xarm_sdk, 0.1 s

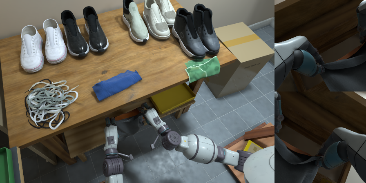R 804 78 512, 84 11 -53, 52 7 85, 0, tips 22 46 155, 31 64 155, 6 62 153. L 807 270 511, 83 -21 -52, -51 13 -85, 0, tips 22 -51 154, 30 -70 155, 6 -66 155. Base. Camera 342 345 1495, 50 -25 -83, -43 -90 1
right.set_servo_cartesian([804.4, 78.4, 512.3, 121.9, -0.1, 97.7])
right.set_gripper_position(0)
right.move_thumb(22.2, 45.9, 154.7)
right.move_index(30.8, 64.1, 155.4)
right.move_middle(5.7, 62.4, 153.4)
left.set_servo_cartesian([806.9, 269.8, 510.9, -121.7, -0.1, -104.2])
left.set_gripper_position(0)
left.move_thumb(21.8, -50.5, 153.9)
left.move_index(30.1, -69.9, 155.1)
left.move_middle(5.7, -66.1, 155.3)
base.move(0.0, 0.0, 0.0)

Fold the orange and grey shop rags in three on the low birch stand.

right.set_servo_cartesian([839.6, 82.0, 504.7, 118.0, -0.1, 98.0])
right.set_gripper_position(2)
right.move_thumb(23.7, 69.2, 146.7)
right.move_index(29.1, 48.8, 149.6)
right.move_middle(6.3, 59.4, 151.4)
left.set_servo_cartesian([842.3, 273.7, 504.4, -118.3, -0.1, -104.2])
left.move_thumb(23.5, -69.3, 147.2)
left.move_index(29.5, -57.0, 150.9)
left.move_middle(6.2, -59.9, 152.4)
base.move(0.1, 0.0, 0.0)
